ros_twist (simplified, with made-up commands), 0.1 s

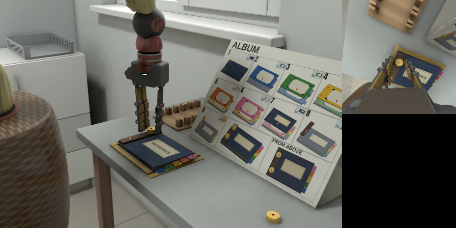R 454 -39 46, 0 1 -100, 37 -93 -1, 34. Base. Camera -108 -814 452, 59 72 -37, 77 -63 0

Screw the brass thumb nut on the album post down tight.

twist: {linear: {x: 0.000, y: 0.000, z: 0.000}, angular: {x: 0.04, y: 0.00, z: 1.94}}
gripper: {position: 0.034}
cmd_vel: {linear: {x: 0.000, y: 0.000}, angular: {z: 0.00}}
